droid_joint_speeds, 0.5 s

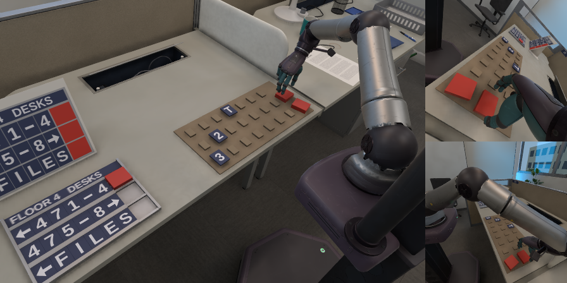R joints 31 68 7 50 20 89 -138, 575 -192 58, 0 1 -100, -28 96 1, 69, tips 15 5 125, 23 89 125, 6 89 125, -10 40 66, -22 39 60. Torso joints 630. Base. Camera -141 657 794, 56 -41 -72, -49 -86 10

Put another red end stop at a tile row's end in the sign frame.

[0.00, 0.00, 0.00, 0.01, 0.00, -0.01, 0.00, 0.29, 0.000, 0.000, 0.000, 0.000, 0.000, 0.000, 0.000, 0.000, 0.000, 0.000, 0.000, 0.000, 0.000, 0.000, 0.000, 0.000, 0.000, 0.000, 0.000]
